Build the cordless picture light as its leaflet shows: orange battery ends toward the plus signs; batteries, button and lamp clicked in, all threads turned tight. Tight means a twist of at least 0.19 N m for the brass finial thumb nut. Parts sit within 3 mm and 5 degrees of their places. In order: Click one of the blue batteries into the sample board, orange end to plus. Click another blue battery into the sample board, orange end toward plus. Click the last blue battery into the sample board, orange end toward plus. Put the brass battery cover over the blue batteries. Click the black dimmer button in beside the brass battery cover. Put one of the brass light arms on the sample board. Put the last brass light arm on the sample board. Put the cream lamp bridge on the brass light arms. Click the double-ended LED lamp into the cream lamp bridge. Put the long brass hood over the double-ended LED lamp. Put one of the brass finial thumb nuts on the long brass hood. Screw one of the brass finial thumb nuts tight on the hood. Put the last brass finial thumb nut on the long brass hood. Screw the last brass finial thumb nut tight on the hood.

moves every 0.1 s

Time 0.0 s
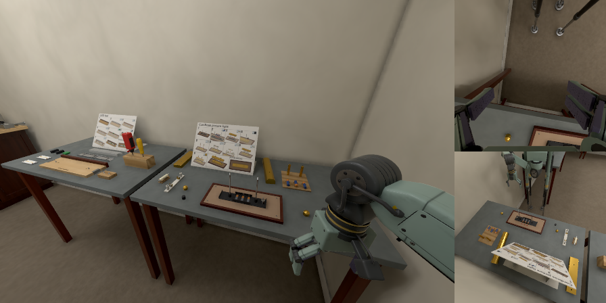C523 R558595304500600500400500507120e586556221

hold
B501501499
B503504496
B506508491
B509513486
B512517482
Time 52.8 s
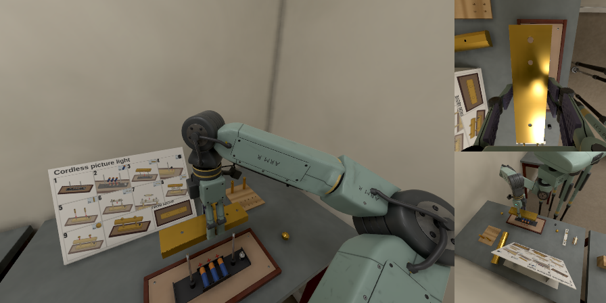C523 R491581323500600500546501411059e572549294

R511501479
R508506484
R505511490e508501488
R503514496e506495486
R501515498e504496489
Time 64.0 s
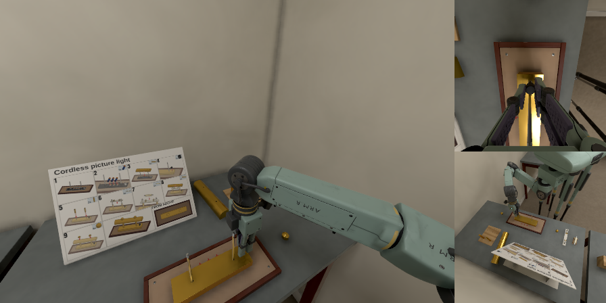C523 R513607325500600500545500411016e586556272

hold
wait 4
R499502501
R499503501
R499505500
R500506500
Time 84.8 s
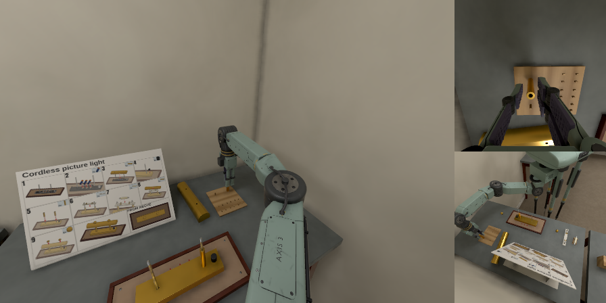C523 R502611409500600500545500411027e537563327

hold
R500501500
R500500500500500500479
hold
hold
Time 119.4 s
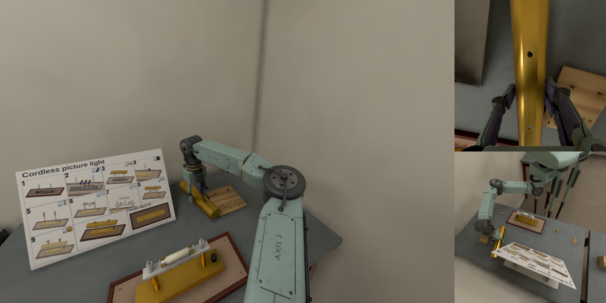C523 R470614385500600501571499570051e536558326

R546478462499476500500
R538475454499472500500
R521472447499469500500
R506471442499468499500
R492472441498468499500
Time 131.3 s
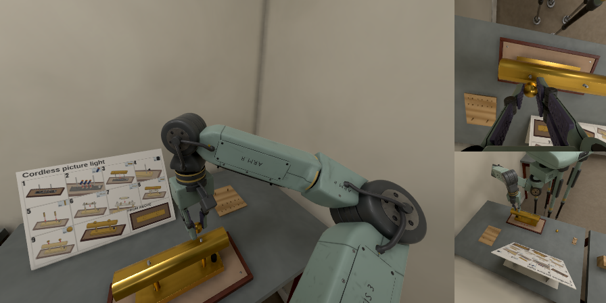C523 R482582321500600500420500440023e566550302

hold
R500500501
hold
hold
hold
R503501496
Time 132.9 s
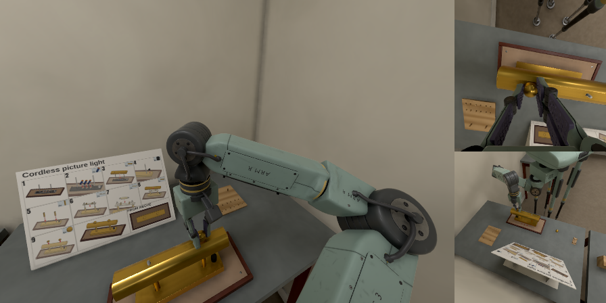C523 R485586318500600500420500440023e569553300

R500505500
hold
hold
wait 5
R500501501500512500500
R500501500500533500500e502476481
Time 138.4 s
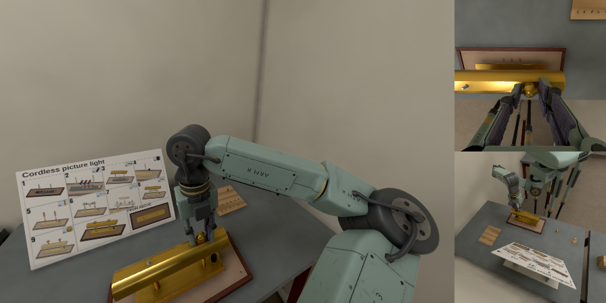C523 R485587318500600500584500554032e569553300

R500500499500442500500e501498498
R500500500500444500500e500501501
R500500500500443500500e501500499
R500500500500443500500e500501500
R500500500500444500500e500502501
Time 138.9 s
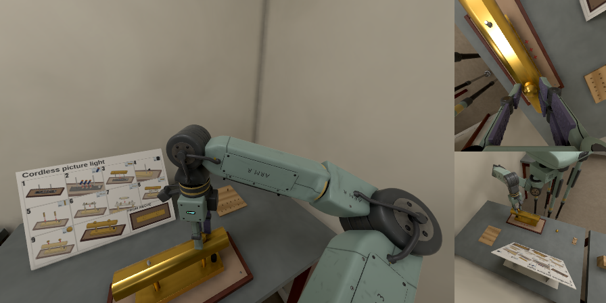C523 R485587318500600500498500600032e569553300

R500500500500443500500e500501501
R500500500500443500500e500497498
R500500500500443500500e500498498
R500500500499443499500e500502502
R500500500499443499500e499502503
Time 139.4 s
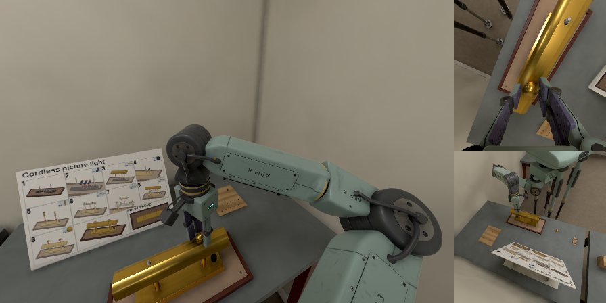C523 R485587318500600500414500551032e569553300

R500500500500444500500e500500500
R500500500500443500500e501498498
R500500500500443500500e502496496
R500500500500443500500e499498499
R500500500500443500500e499505504
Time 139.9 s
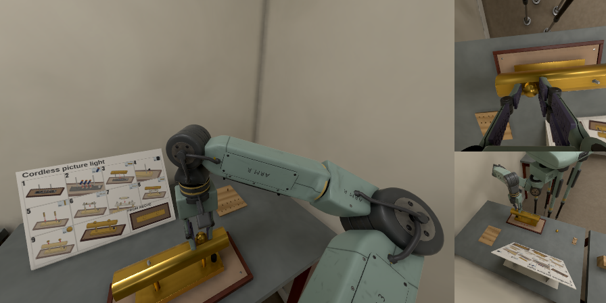C523 R485587318500600500411500455032e569552299

R500500500500442500500e497517513
R500500500500456500500e497514511
R500501500500477500500
R500500500
hold
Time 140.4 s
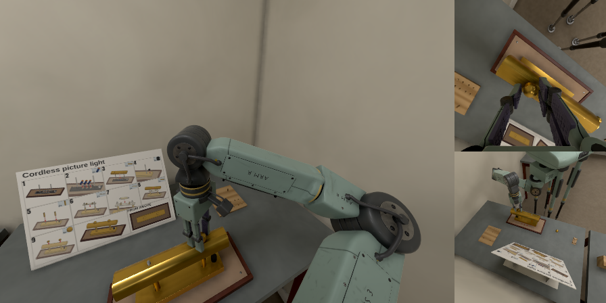C523 R485587318500600500454500411032e568558303

hold
R500500500500500500482
hold
hold
hold
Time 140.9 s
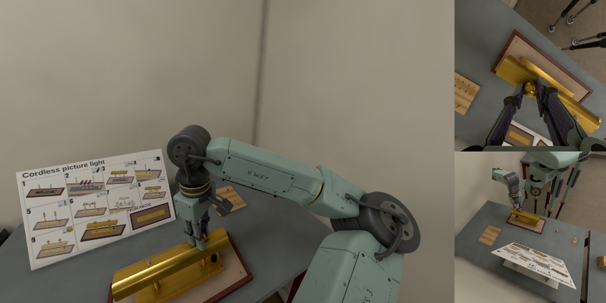C523 R485587318500600500454500411023e568558303

hold
hold
hold
hold
R500500500500513500500
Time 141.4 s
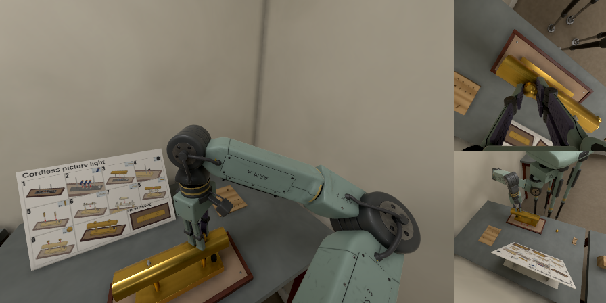C523 R485587318500600500453500412023e568558303

R500500500500534500500e504476482
R500500500500550500500
R500500500500555500500e502464471
R500500500500557500500e500475479
R500500500500557500500e500491492
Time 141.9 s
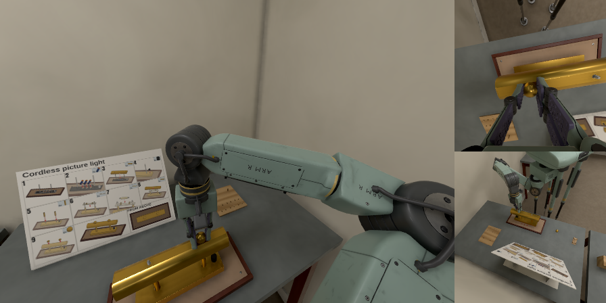C523 R485587318500600500402500482023e570544292

R501500501500557500500e500499499
R500500501500557500500e500501501
R500500501500556500500e500499499
R501500501500556500500e500500500
R501500500500557500500e500501501
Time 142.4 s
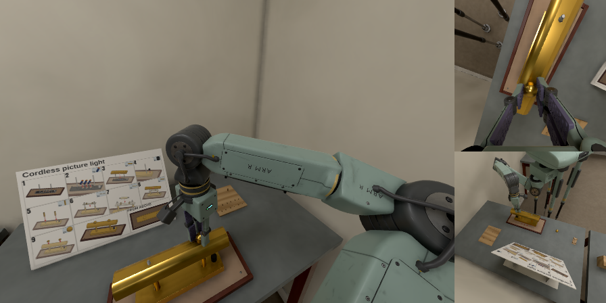C523 R485587318500600500431500573023e570543292

R501500500500558500500e500501501
R501500500500558500500e500498498
R501500500500556500500e500501500
R501500500500556499500e500499499
R501500500500556499500e499500501
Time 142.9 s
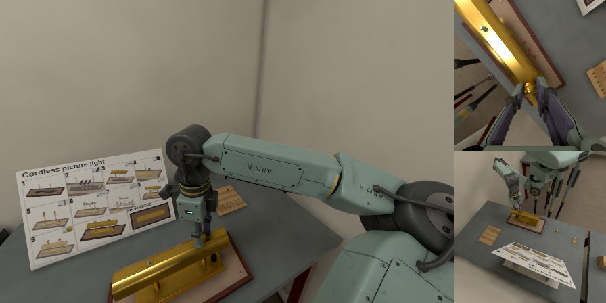C523 R485587318500600500525500597023e570543292

R501500500500556500500e500500500
R501500500500557500500e500501501
R501500500500557500500e500502502
R501500500500558500500e500502501
R501500500500557500500e500501500
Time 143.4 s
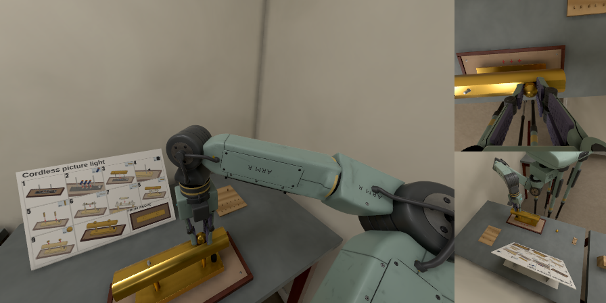C523 R485587318500600500596500529023e570544292

R501500500500556500500e500499499
R501500500500556500500e500498498
R501500500500557500500e499499499
R501500500500556500500e500502501
R501500500500557500500e499501501
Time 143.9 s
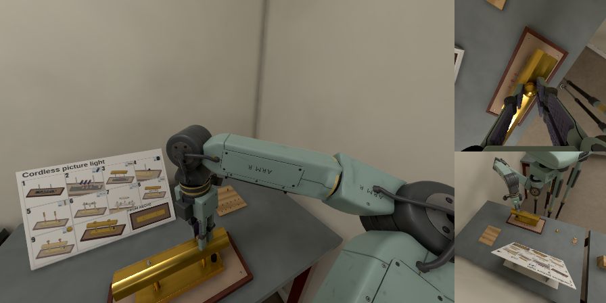C523 R485587318500600500576500435023e570544292

R501500500500557500500e499495496
R500500500500557500500e498487490
R500500500500544500500e499492494
R500500500500523500500
hold
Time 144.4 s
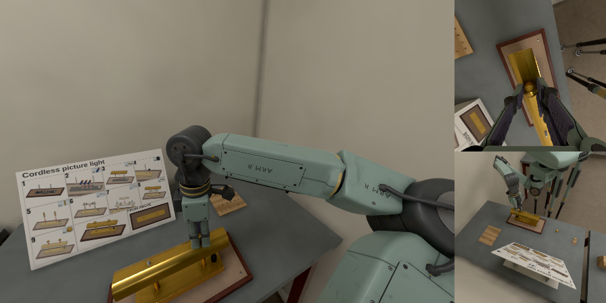C523 R485587318500600500515500401023e570541290

hold
R500500500500500500510
R500500500500500500509
hold
hold
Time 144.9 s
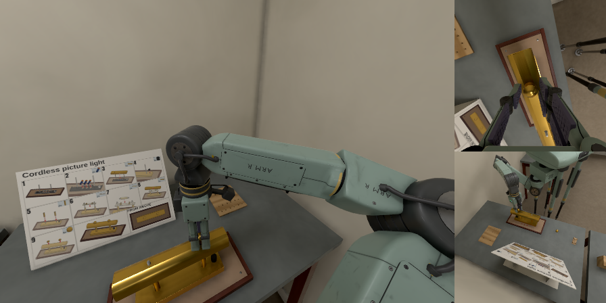C523 R485587318500600500515500401033e570541290

R500500500500496499500
R500500500500477499500e501516514
R500500500500457500500
R501501500500446500500
R500500500500443500500e499524519
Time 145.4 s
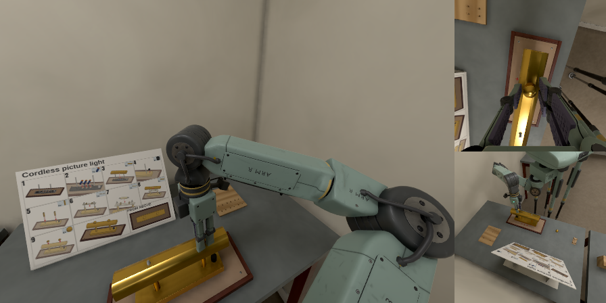C523 R485587318500600500569500427032e570550297

R500500500500443500500e498511509
R500500500500443500500e499505504
R500500500500444499500e499500501
R500500500500443499500e499498500
R500500500499443500500e500498499
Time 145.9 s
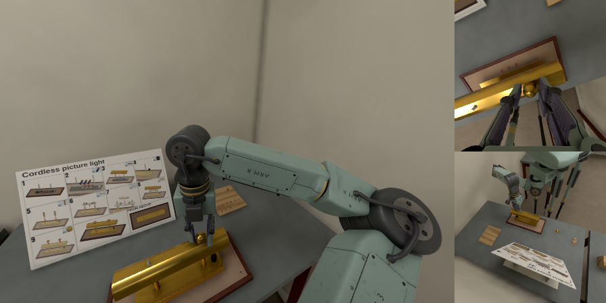C523 R485587318501600501598499519032e569553300

R500500500499443500500e501501500
R500500500500443500500e500498498
R500500500500443500500e500500500
R500500500500444500500e500502502
R500500500500443500500e500502501
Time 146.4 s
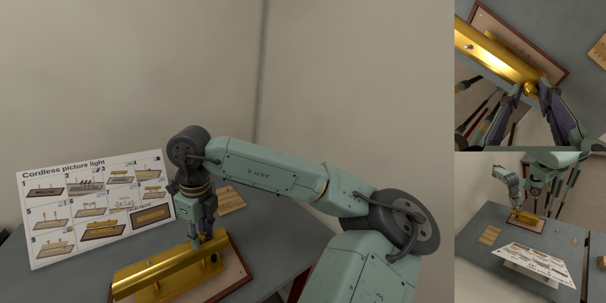C523 R485587318500600500537500593032e569553300

R500500500500443500500e500497498
R500500500500443500500e500498498
R500500500499443500500e500502502
R500500500499444500500e500501501
R500500500500443500500e500500500
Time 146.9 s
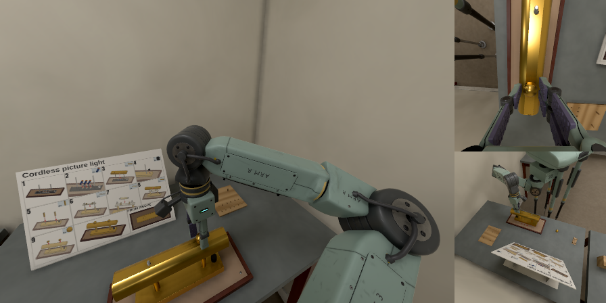C523 R485587318500600500441500581032e569553300

R500500500500444500500e500499499
R500500500500443500500e500500500
R500500500500443500500e500497498
R500500500500443500500e500500500
R500500500500444500500e499502502
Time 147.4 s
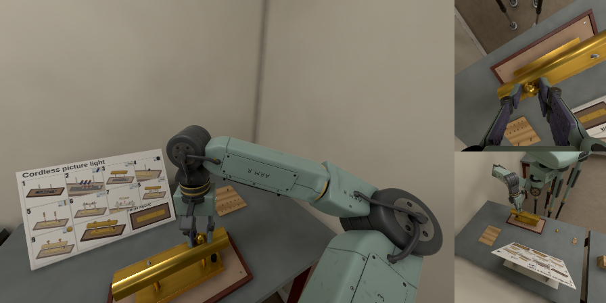C523 R485587318500600500400500493032e569553300

R500500500500443500500e499502502
R500500500500443500500e500501501
R500500500500443500500e498507506
R500500500500447500500
R500500500500466500500
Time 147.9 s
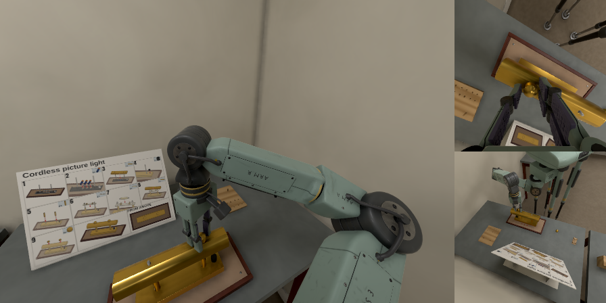C523 R485587318500600500449500414032e569557303

R500500500500486500500
R500500500
hold
R500500500500501499482
R500500500
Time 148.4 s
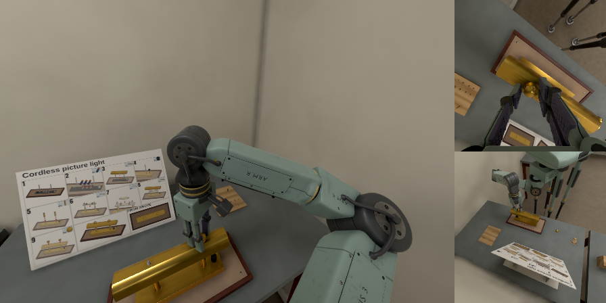C523 R485587318501600500453500412031e568560305

R500500500500500500500
hold
hold
hold
hold
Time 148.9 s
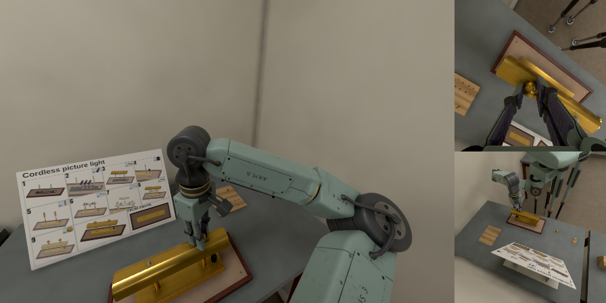C523 R485587318500600500453500411022e568560305

hold
R500500500500504500500e501495496
R500500500500522500500e504483487
R500500500500543500500
R500500500500554500500
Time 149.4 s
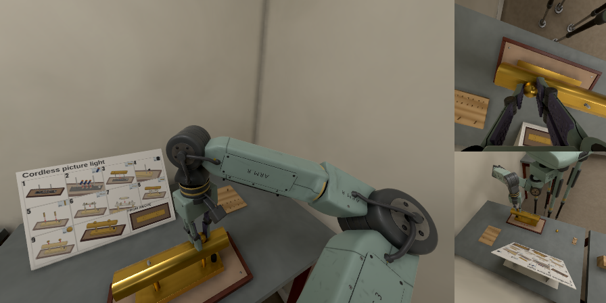C523 R485587318500600500423500436022e569554300

R500500500500557500500e503465471
R500500500500557500500e501476480
R500500501501556500500e500490491
R500500501501556500500e500500500
R500500501501556500500e500499499
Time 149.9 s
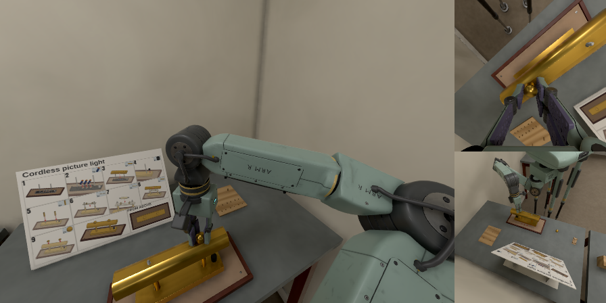C523 R485587318500600500405500531022e570544293

R500500501501556500500e500500500
R500500501501557500500e500500500
R501500501501556500500e500500500
R501500501501557500500e500499499
R501500501501557500500e500501501
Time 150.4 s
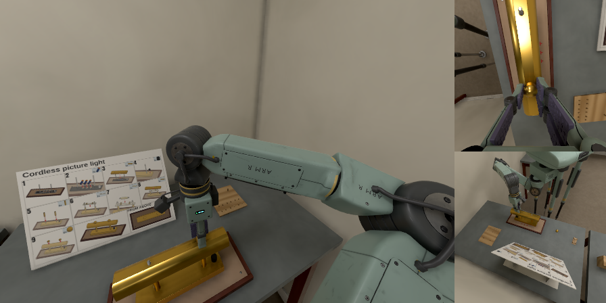C523 R485587318500600500476500597022e570544292

R501500501501556500500e500499499
R501500501501556500500e500501500
R501500501501557499500e500499499
R501500501501557499500e500499500
R501500500501557499500e500497498
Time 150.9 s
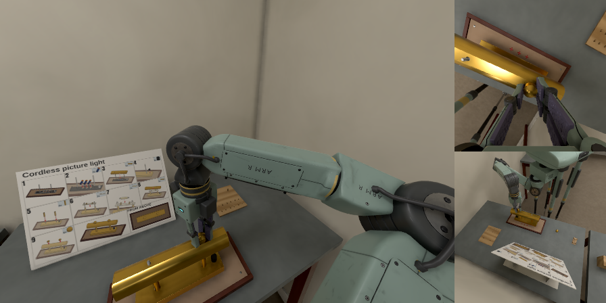C523 R485587318500600500568500573022e570544292

R501500500500556499500e500501501
R501500500500557499500e500498499
R501500500500556499500e500499500
R501500500500556499500e500499500
R501500500500556499500e499500501
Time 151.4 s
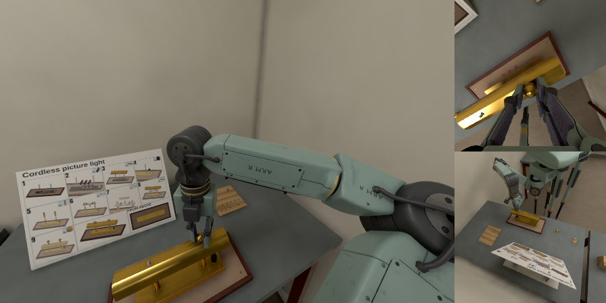C523 R485587318500600500598500482022e570544292

R501500500500557499500e499501502
R501500500500557499500e499501502
R501500500500556499500e499496498
R501500500500556499500e499493496
R500500500500554499500e498485489
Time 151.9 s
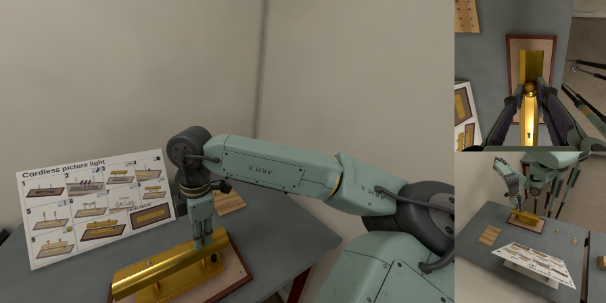C523 R485587318500600500538500408022e570543291

R500500500500536499500
hold
hold
R500500500500500500500
R500500500500500500510
R500500500500500500509
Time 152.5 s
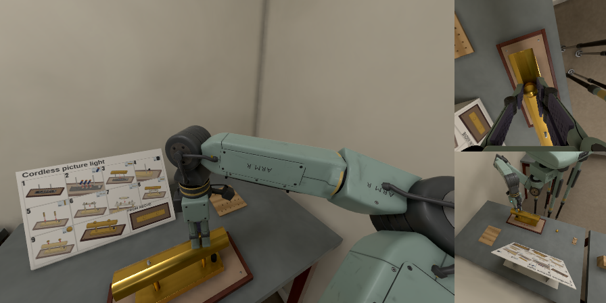C523 R485587318500600500517500401023e569539288

hold
hold
R500500500500496500500
R500500500500478500500
R500500500499457500500
